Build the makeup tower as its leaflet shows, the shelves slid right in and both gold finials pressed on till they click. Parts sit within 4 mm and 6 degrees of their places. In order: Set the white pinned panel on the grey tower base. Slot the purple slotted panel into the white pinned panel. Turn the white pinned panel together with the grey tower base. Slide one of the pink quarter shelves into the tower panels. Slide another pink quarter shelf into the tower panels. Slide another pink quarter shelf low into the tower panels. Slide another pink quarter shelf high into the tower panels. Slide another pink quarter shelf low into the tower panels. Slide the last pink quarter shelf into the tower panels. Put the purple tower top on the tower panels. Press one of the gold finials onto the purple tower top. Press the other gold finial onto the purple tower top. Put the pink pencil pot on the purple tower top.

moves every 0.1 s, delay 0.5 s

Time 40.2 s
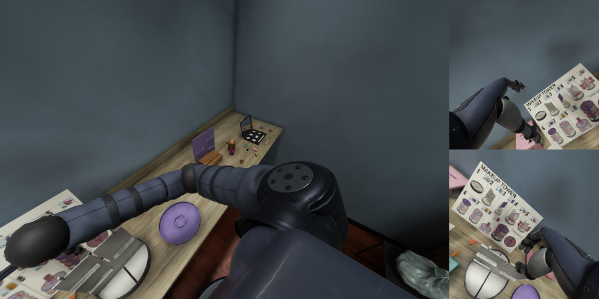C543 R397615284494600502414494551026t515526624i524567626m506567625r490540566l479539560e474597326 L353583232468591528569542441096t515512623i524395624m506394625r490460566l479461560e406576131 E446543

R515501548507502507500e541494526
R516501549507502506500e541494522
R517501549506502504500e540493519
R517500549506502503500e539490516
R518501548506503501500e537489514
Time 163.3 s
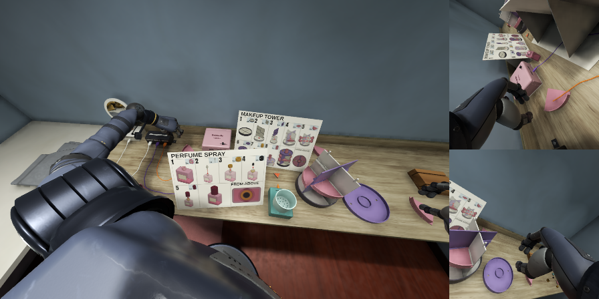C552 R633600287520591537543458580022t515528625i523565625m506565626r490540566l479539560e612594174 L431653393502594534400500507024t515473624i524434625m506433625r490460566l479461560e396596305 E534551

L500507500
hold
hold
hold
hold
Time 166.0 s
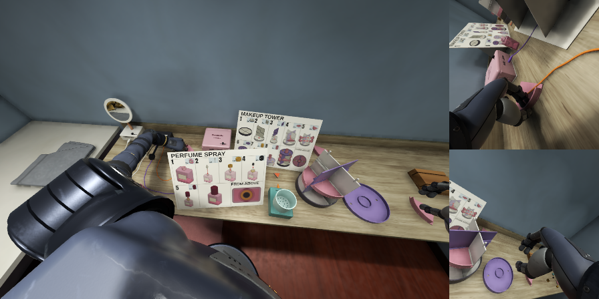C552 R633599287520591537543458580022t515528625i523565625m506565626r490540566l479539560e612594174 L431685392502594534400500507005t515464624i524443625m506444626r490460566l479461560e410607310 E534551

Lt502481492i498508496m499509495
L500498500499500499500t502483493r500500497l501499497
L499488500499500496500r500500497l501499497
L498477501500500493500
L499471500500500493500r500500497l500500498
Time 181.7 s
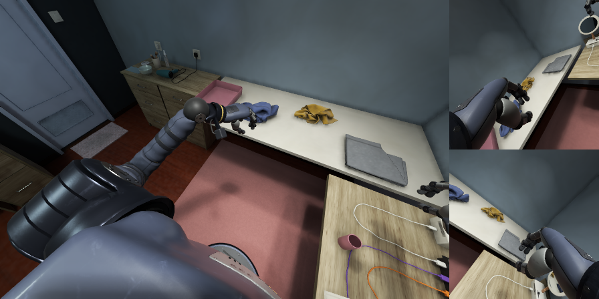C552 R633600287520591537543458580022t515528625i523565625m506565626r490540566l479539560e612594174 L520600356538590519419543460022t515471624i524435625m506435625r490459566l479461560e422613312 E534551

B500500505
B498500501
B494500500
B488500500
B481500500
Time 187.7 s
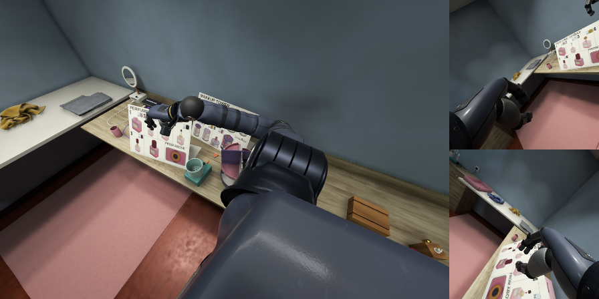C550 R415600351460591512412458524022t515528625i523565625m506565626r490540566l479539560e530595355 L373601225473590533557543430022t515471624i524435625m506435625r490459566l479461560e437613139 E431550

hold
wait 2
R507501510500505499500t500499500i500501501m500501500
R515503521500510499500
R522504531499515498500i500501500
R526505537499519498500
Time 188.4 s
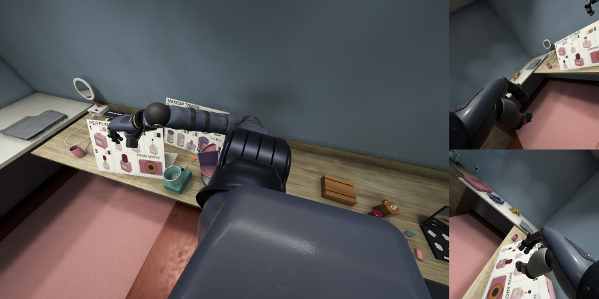C550 R407600344459591509411458517022t515528625i523565625m506565626r490540566l479539560e521595357 L374601216471590531562543434022t515471624i524435625m506435625r490459566l479461560e444613135 E427550

R529505541499520498500
R530505542499521497500
R532506541499522497500
R534506539499521498500
R537506537499521499500
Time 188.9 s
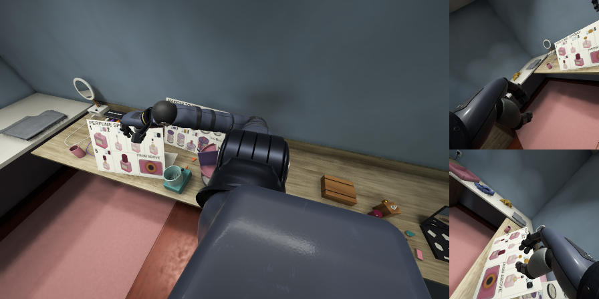C550 R417602360465592517417461540024t514527625i523566625m506566626r490540566l479539560e528595355 L374601216471590531562543434022t515471624i524435625m506435625r490459566l479461560e444613135 E427550

R539505535500521500500
R541505532501520500500
R543506530501519500500
R545506528501519500500e517509482
R547505525501519501500e517508480
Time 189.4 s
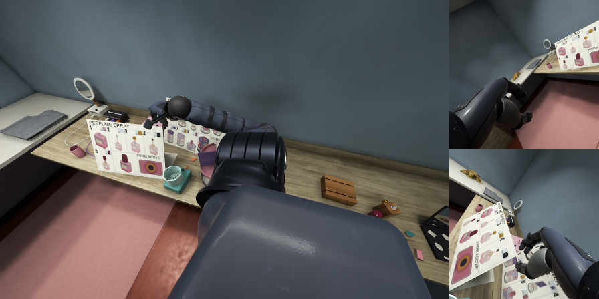C550 R434605380475593525435464567024t514527625i523566625m506566626r490540566l479539560e537600349 L374601216471590531562543434022t515471624i524435625m506435625r490459566l479461560e444613135 E427550

R548505523502518501500e515510479
R548506521502518501500e514510478
R549506518502518501500e512509479
R550505515502518501500e511508478
R551505511501518500500e510508478
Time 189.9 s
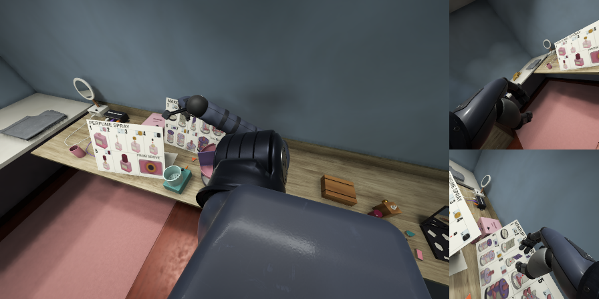C550 R458608396484593534464463585024t514527625i523566625m506566626r490540566l479539560e546606338 L374601216471590531562543434022t515471624i524435625m506435625r490459566l479461560e444614135 E427550

R551505508501518500500e510506478
R552505505501518501500e510506477
R552505502501517501500e510506477
R552505499500517501500e509505477
R552504497500517501500e508504477
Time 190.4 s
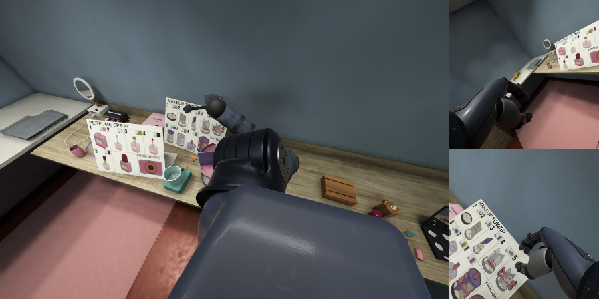C550 R489611406496591540498460591024t514527625i523566625m506566626r490540566l479539560e553611326 L374601216471590531562543434022t515471624i524435625m506435625r490459566l479461560e444614135 E427550

R552504495500516501500e508504477
R552505493500516500500e506504478
R551505490500517501500e505503479
R550505488500518501500e504502479
R549505484499519501500e502503480
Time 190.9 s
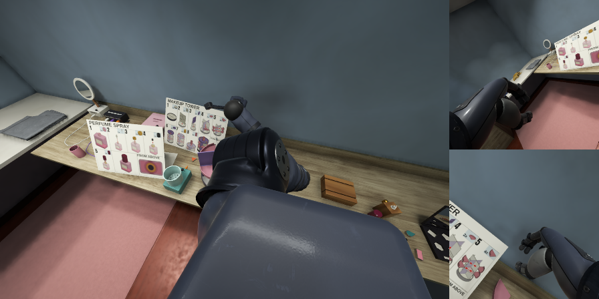C550 R515613406505591541525459588024t514527625i523566625m506566626r490540566l479539560e559614313 L374601216471590531562543434022t515471624i524435625m506435625r490459566l479461560e444614135 E427550

R548505481499519502500e501503480
R547505477499518502500e501503479
R545505474499519502500e500503479
R543504472499519503500e499503480
R542505470498519504500e499502481
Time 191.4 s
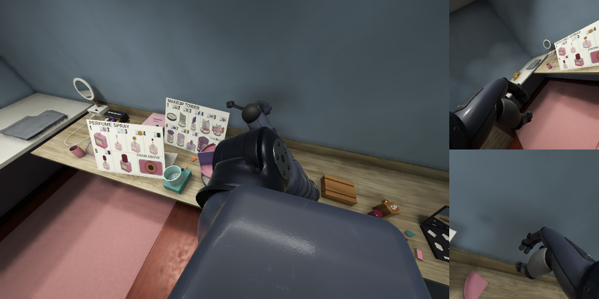C550 R547616399517592536556461573024t514527625i523566625m506566626r490540566l479539560e561616301 L374601216471590531562543434022t515471624i524435625m506435625r490459566l479461560e444613135 E427550

R540506466497520504500e498502483
R537506464497521504500e497502485
R532505464496521505500e497503488
R528505463496520506500e496502490
R523506462496520506500e496503491
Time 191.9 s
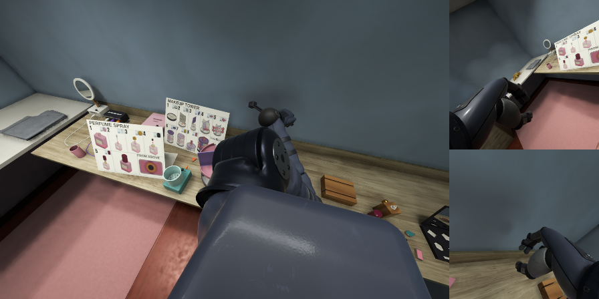C550 R569619385522594528578466552024t514527625i523566625m506566626r490540566l479539560e561617289 L374601216471590531562543434022t515471624i524435625m506435625r490459566l479461560e444614135 E427550

R518505462495520507500e496503493
R514505462495520508500e495503495
R511505463496520509500e488508498
R509508467497517508500e465523510
R508511472497514507500e451529520
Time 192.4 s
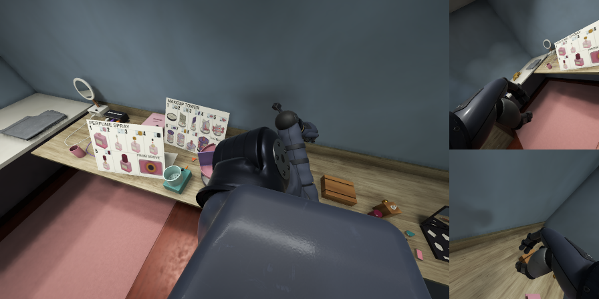C550 R586622364520597513596478520024t514527625i523566625m506566626r490540566l479539560e559618281 L374601216471590531562543434022t515471624i524435625m506435625r490459566l479461560e444614135 E427550

R506515475497513506500e453524521
R505528477498512505500e453519514
R505542480499510504500e449516509
R503550488499506502500e447513509
R501553496e454508505
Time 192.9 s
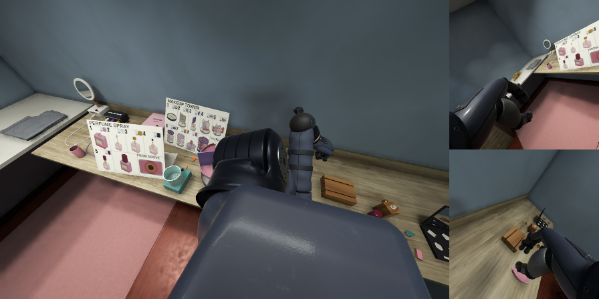C550 R592626345506600503599494488024t514527625i523566625m506566626r490540566l479539560e545627284 L374601216471590531562543434022t515471624i524435625m506435625r490459566l479461560e444614135 E427550

R499554500499500500500
R499552501e474502497
R500548501e475501502
R500543502e478501507
R500534502e482500509
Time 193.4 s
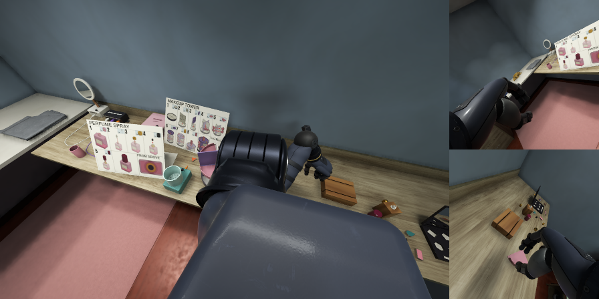C550 R594648336499600500596501473024t514527625i523566625m506566626r490540566l479539560e520634289 L374601216471590531562543434022t515471624i524435625m506435625r490459566l479461560e444613135 E427550

R499524502e488500506
R500512501
hold
hold
hold
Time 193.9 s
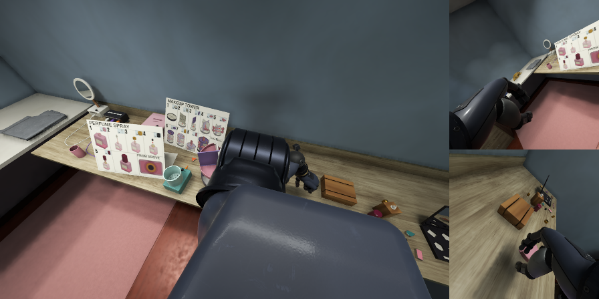C550 R593673336499600500596501473024t514527625i523566625m506566626r490540566l479539560e508635291 L374601216471590531562543434022t515471624i524435625m506435625r490459566l479461560e444614135 E427550

hold
R505500503502504498500
R511500505504508497500
R517500506506512496500
R521500507507514494500
R522500509507516493500
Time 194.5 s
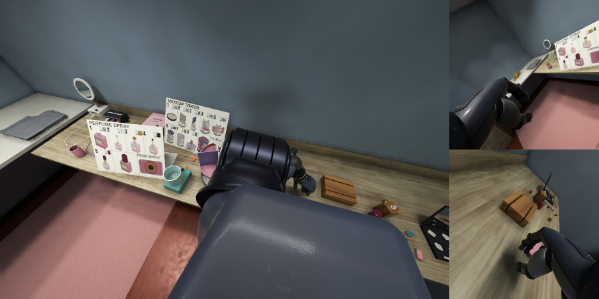C550 R594676336500600500596500473024t514527625i523566625m506566626r490540566l479539560e507635291 L374601216471590531562543434022t515471624i524435625m506435625r490459566l479461560e444614135 E427550

R522499509506518494500
R521499510504518495500
R520500510503519496500
R518500510501519498500e523490526
R515500510499519501500e531489521
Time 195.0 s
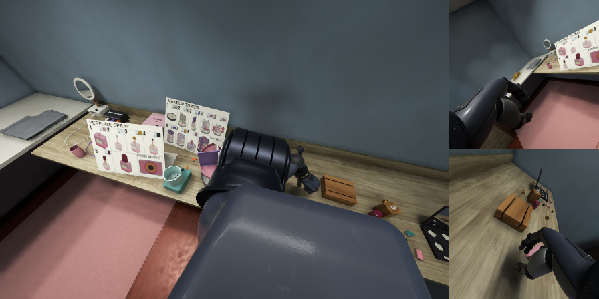C550 R602676339508599509589497455024t514527625i523566625m506566626r490540566l479539560e511634300 L374601216471590531562543434022t515471624i524435625m506435625r490459566l479461560e444614135 E427550

R513499509498519504500e535487520
R511499508498519506500e536485519
R508499508498518508500e536482519
R506499507498516509500e536479516
R505499506499514508500e531479514
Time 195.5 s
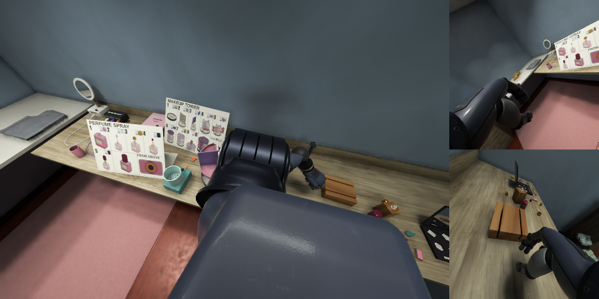C550 R613676345518598509567494426024t514527625i523566625m506566626r490540566l479539560e522630313 L374601216471590531562543434022t515471624i524435625m506435625r490459566l479461560e444614134 E427550

R504500504500512507500e526482511
R502500503500508506500e520486507
R501499501500505504500
hold
R500500500
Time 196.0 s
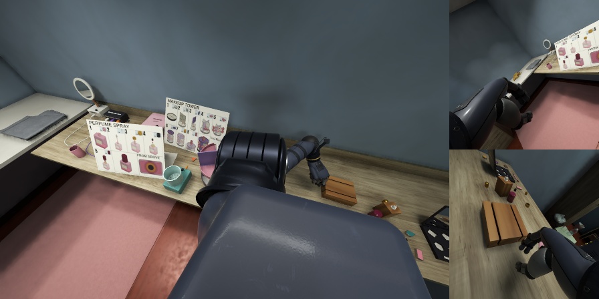C550 R617676349508600501540498408024t514527625i523566625m506566626r490540566l479539560e541620323 L374601216471590531562543434022t515471624i524435625m506435625r490459566l479461560e444613134 E427550

hold
hold
R504500510500498499500e508495501
R507500520501496498500e514488505
R506499521500496500500e515483510
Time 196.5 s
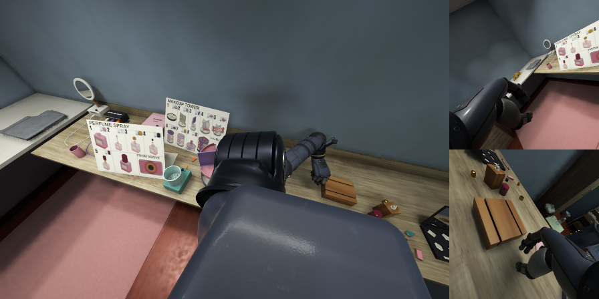C550 R618676350500600500529500404024t514527625i523566625m506566626r490540566l479539560e547615325 L374601216471590531562543434022t515471624i524435625m506435625r490459566l479461560e444614135 E427550

R504500517499497502500e514481512
R502500510499498502500e509487508
Re503496502
hold
hold
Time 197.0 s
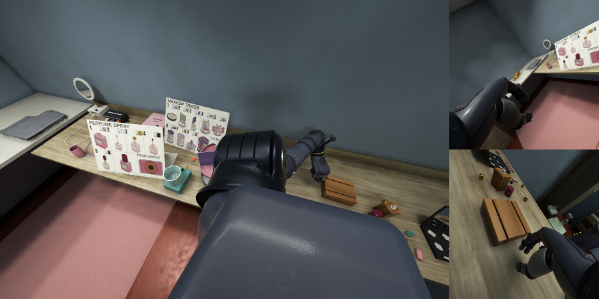C550 R620676356501600501533500406024t514527625i523566625m506566626r490540566l479539560e552611328 L374601216471590531562543434022t515471624i524435625m506435625r490459566l479461560e444614135 E427550

hold
hold
R497500500500495500500
R494499499500489501500
R490498499499485501500
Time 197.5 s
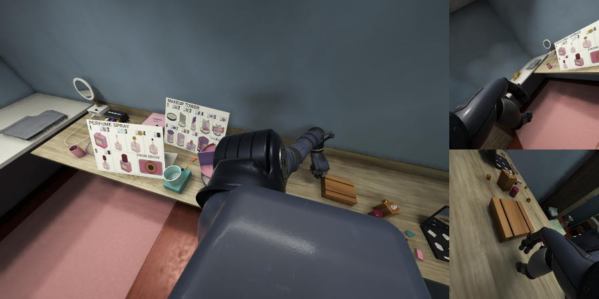C550 R621675359500600500535500406024t514527625i523566625m506566626r490540566l479539560e554607330 L374600216471590531562543434022t515471624i524435625m506435625r490459566l479461560e444613135 E427550

R488497500499482501500
R487498500499479501500
R486498500499478502500
R486498501499479502500
R488497503499479501500
R489497505499479501500
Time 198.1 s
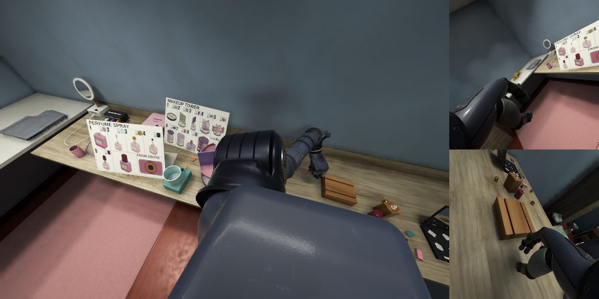C550 R617675359499600499551500414024t514527625i523566625m506566626r490540566l479539560e547616323 L374600216471590531562543434022t515471624i524435625m506435625r490459566l479461560e444613135 E427550

R489498507499479501500
R489498510498478501500
R490498511498478501500
R491497513499479501500
R492497514499479501500
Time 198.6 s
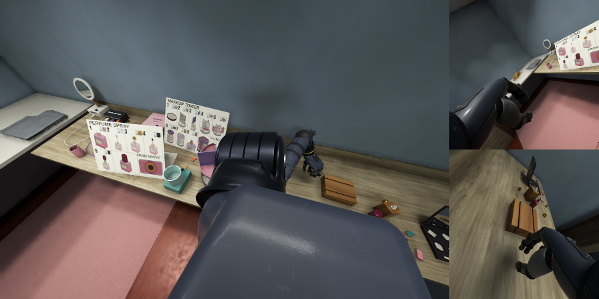C550 R610673360497600496581500441024t514527625i523566625m506566626r490540566l479539560e540625312 L374600216471590531562543434022t515471624i524435625m506435625r490459566l479461560e444613135 E427550

R492497515498479500500
R491497517498479500500
R490497517499479500500
R489498517499479500500
R488498518499479500500
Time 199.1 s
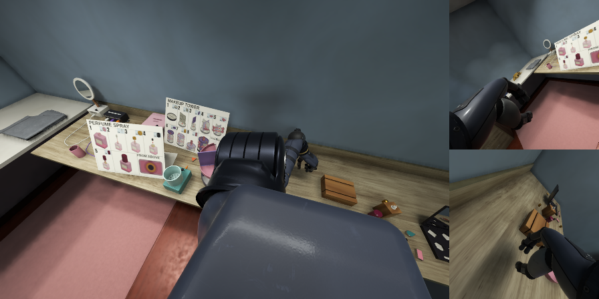C550 R605672365498600491598500479024t514527625i523566625m506566626r490540566l479539560e539628305 L374600216471590531562543434022t515471624i524435625m506435625r490459566l479461560e444613135 E427550

R488497518498479500500
R488497518498478500500
R487498519499478500500
R485498519499479499500
R485497519499479499500
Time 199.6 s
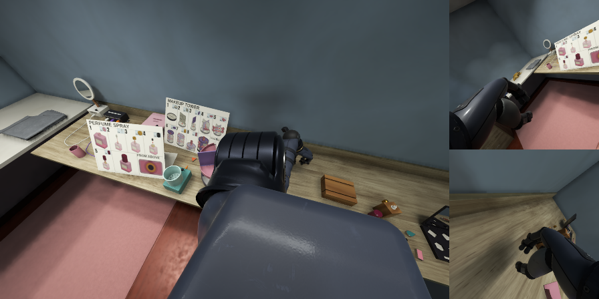C550 R599670376503599488597500523024t514527625i523566625m506566626r490540566l479539560e540628302 L374600216471590531562543434022t515471624i524435625m506435625r490459566l479461560e444613135 E427550

R484497518499479499500
R483497518499479499500
R482497517499479499500
R482497517499478499500
R481497517500478499500
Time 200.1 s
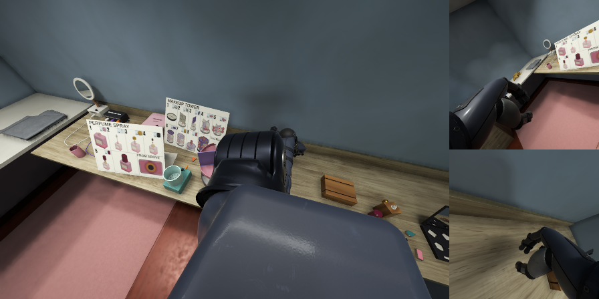C550 R592669385509599487582500557024t514527625i523566625m506566626r490540566l479539560e544627300 L374600216471590531562543434022t515471624i524435625m506435625r490459566l479461560e444613135 E427550

R480497516500479499500
R480497516499479499500
R479497516499479499500
R479497514500479499500
R478497513500479499500
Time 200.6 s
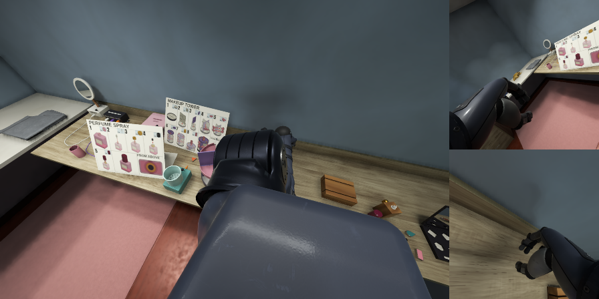C550 R583667395517598490553500585024t514527625i523566625m506566626r490540566l479539560e549624300 L374600216471590531562543434022t515471624i524435625m506435625r490459566l479461560e444613135 E427550

R477497513500478499500
R477497512500478499500
R477498510501479499500
R477497510501479498500
R476497510500479498500
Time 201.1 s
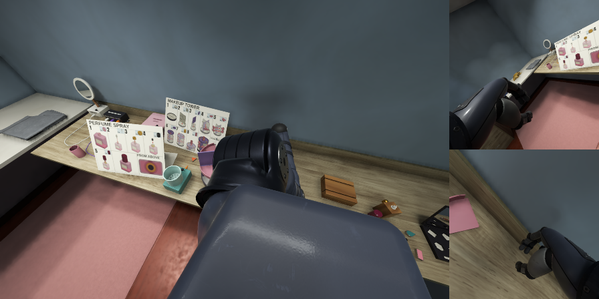C550 R571666403523597497515500599024t514527625i523566625m506566626r490540566l479539560e554620302 L374600216471590531562543434022t515471624i524435625m506435625r490459566l479461560e444613135 E427550

R476497509500479499500
R476498508501478499500
R477497508501478499500
R478497508501479499500
R477497508501479499500
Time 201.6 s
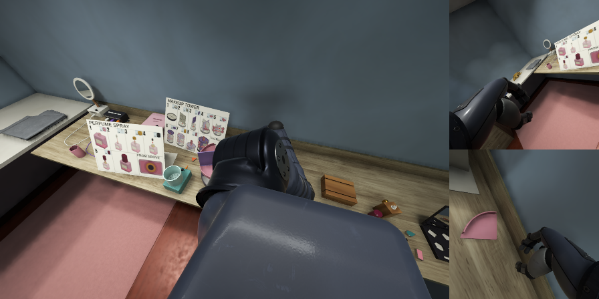C550 R558664410526596507474500597024t514527625i523566625m506566626r490540566l479539560e560615306 L374600216471590531562543434022t515471624i524435625m506435625r490459566l479461560e444613135 E427550

R478497508501479499500
R479498508501479500500
R479498507501478500500
R479497507502478499500
R479500507502479499500
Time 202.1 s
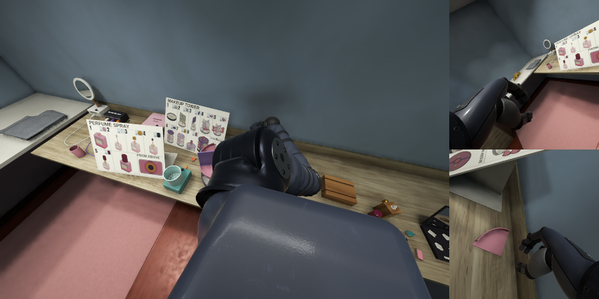C550 R544663416523595520434500575024t514527625i523566625m506566626r490540566l479539560e565609312 L374600216471590531562543434022t515471624i524435625m506435625r490459566l479461560e444613135 E427550

R480506507501480500500
R484519506501483500500
R489531504501488500500
R495530502501494500500
R498522500
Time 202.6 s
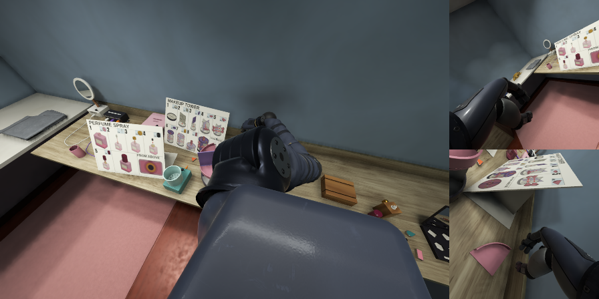C550 R533662420515594529411500546024t514527625i523566625m506566626r490540566l479539560e563605322 L374600216471590531562543434022t515471624i524435625m506435625r490459566l479461560e444613135 E427550

R500512499
hold
hold
hold
hold
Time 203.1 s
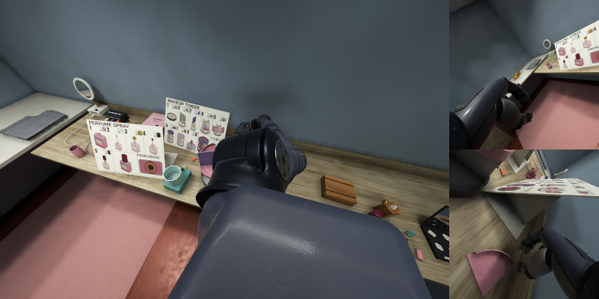C550 R527674422508594533403500525024t514527625i523566625m506566626r490540566l479539560e555608328 L374600216471590531562543434022t515471624i524435625m506435625r490459566l479461560e444613134 E427550

R499507501
R498514502499500499500
R498516502
R499515501
R500514500
R500511499
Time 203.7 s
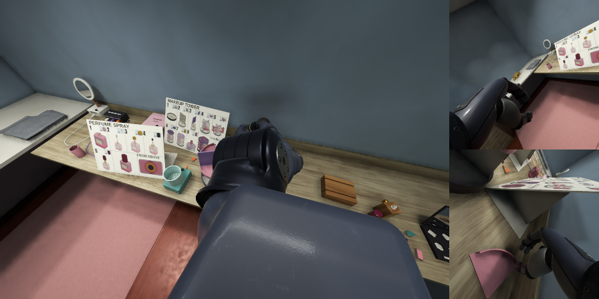C550 R526676422508594533403500525024t514527625i523566625m506566626r490540566l479539560e554609328 L374600216471590531562543434022t515471624i524435625m506435625r490459566l479461560e444613135 E427550

hold
hold
R500500500
hold
Rt501505500i500496500m500495500
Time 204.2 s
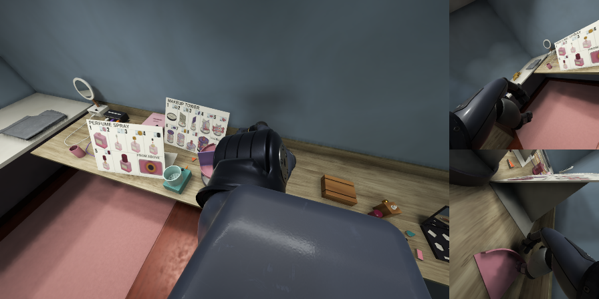C550 R526684423509594533403501525024t514527625i523566625m506566626r490540566l479539560e549611331 L374600216471590531562543434022t515471624i524435625m506435625r490459566l479461560e444613135 E427550

Rt501506500
Ri500495500m500494500
Rt500505500i500495500m500494500
Rt500505500i500495500m500494500
Rt500505500i500495500m500494500
Rt500505500i500495500m500494500
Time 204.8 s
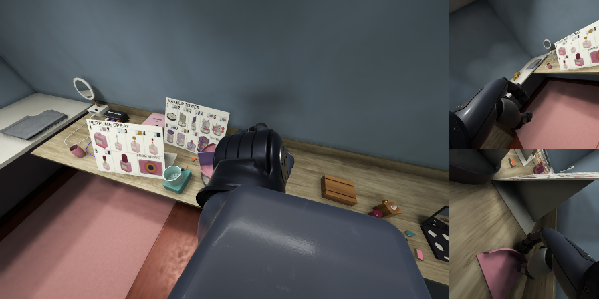C550 R526685423509594533403501525020t515529625i524565625m506564626r490540566l479539560e548611331 L374600216471590531562543434022t515471624i524435625m506435625r490459566l479461560e444613135 E427550

Rt500505500i500495500m500495500
R500498500i500495500m500498499
R500489500t500504498i500499499m500497498
R500478500t501511496i499496498m500494497r500500498l500501498
R500470500t501518493i498493497m499491496r500500497l501500497
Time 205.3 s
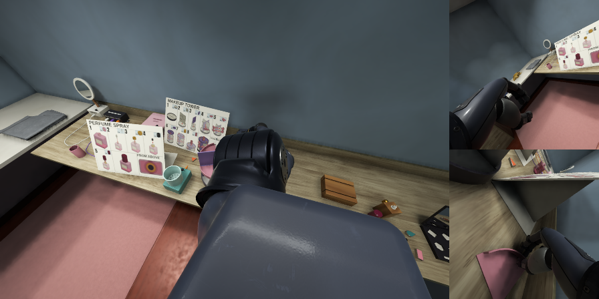C550 R526685423509594533403501525004t515537625i524557625m506555626r490540566l479539560e548611331 L374600216471590531562543434022t515471624i524435625m506435625r490459566l479461560e444613135 E427550

R500467498t501520492i498491496m499491495l501500497
R497464489502500500500r500500497l501500497
R493463479503500500500r500500497
R490468470504500500500l500500498
R489476467505500500500m499491496r500500497l500500498
